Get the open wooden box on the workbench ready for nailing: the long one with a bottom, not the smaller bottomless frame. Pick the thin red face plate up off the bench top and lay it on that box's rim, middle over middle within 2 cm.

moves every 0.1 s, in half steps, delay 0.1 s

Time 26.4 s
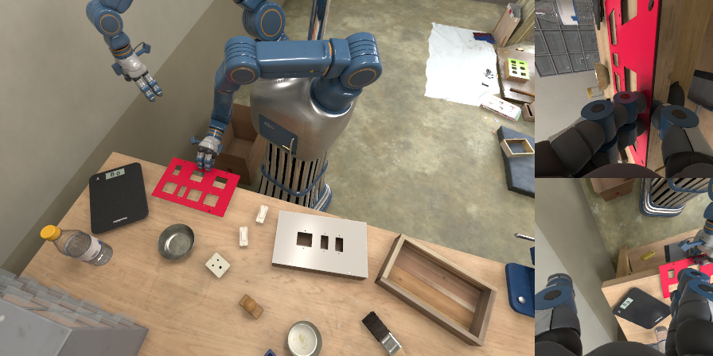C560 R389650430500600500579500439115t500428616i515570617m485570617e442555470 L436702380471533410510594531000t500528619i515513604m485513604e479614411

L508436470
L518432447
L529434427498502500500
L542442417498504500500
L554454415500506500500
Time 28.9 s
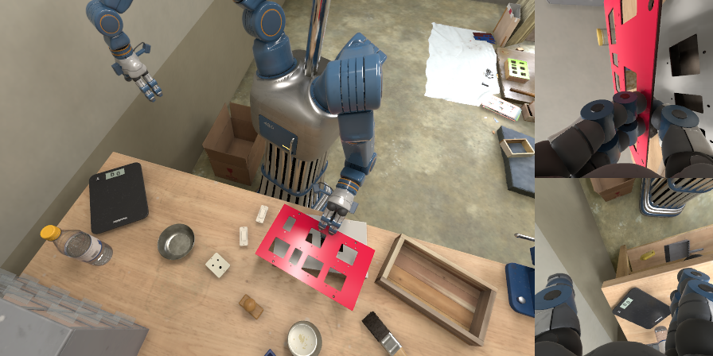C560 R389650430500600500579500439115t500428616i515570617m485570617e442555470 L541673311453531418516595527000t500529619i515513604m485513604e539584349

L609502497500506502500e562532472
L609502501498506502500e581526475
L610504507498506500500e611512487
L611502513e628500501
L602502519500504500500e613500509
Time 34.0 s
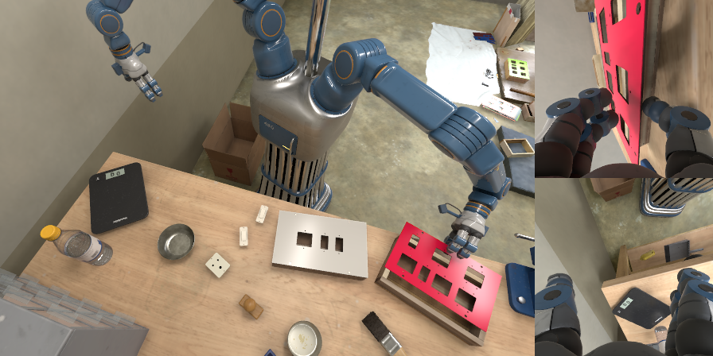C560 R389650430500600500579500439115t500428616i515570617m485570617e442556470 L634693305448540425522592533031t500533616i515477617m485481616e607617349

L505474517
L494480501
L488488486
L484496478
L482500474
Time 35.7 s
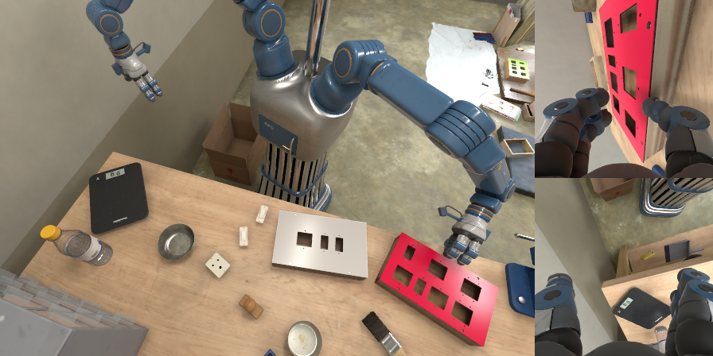C560 R389650430500600500579500439115t500428616i515570617m485570617e442556470 L628687299449545427526589537036t500533616i515474617m485474617e600610346

L526470536t500516500i500481500m500481500
L529462542t500519500i500480500m500480500
L529454542t500520500i500479500m500479500
L528448540t500520500i500480500m500480500
L526448535t500519499i500479499m500479499
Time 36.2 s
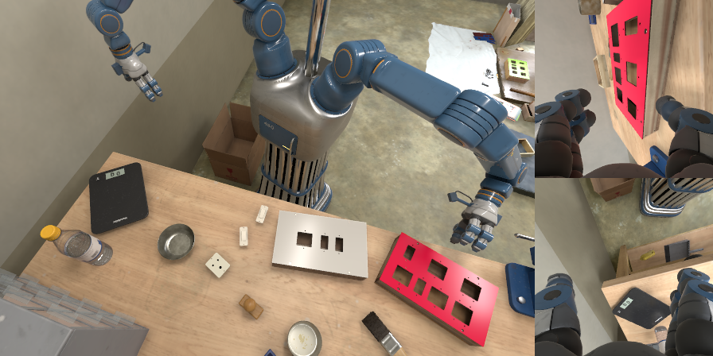C560 R389650430500600500579500439115t500428616i515570617m485570617e442556470 L635679309450545426526589537078t500552617i515451618m485450618e603604349

L520454527t500515499i500485500
L513466520m500491499e511470517
L508474513i500497499e511472517
L505486505e506484511
hold
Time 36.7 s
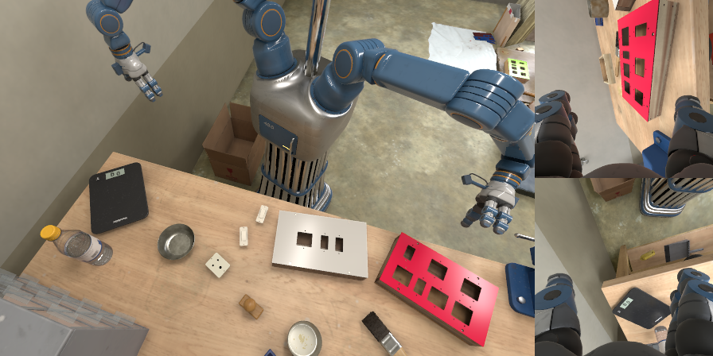C560 R389650430500600500579500439115t500428616i515570617m485570617e442555470 L639668315450545426526589537114t500572616i515429618m485430617e606595353

Li500499500
L500498500i500499500
hold
hold
hold
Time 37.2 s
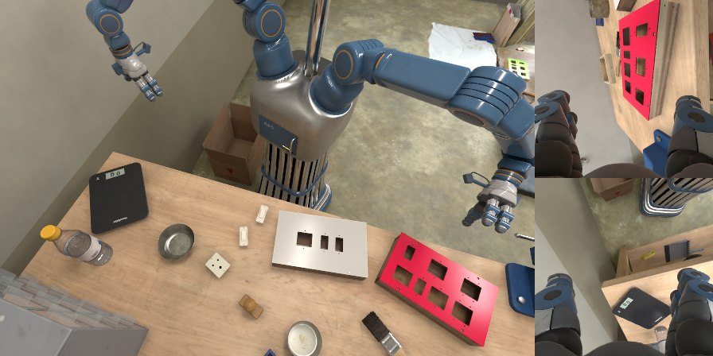C560 R389650430500600500579500439115t500428616i515570617m485570617e442556470 L640667316449545427526589537114t500572615i515429617m485430617e606595354

hold
hold
hold
hold
hold
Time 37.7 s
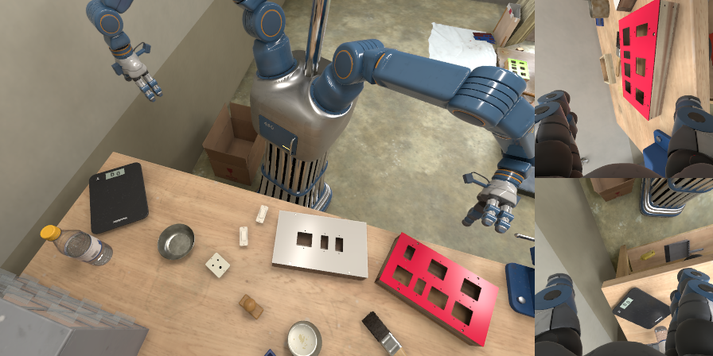C560 R389650430500600500579500439115t500428616i515570617m485570617e442556470 L640667316449545427526589537114t500572616i515429617m485430617e606595354

done
